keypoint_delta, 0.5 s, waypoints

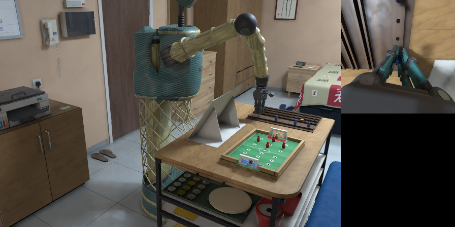R 590 688 1922, 0 100 0, -77 0 -63, 11. Base. Camera 749, 0 34 94, 100 1 0

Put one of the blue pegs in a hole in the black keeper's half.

R518456406491500493508500506 B500500500
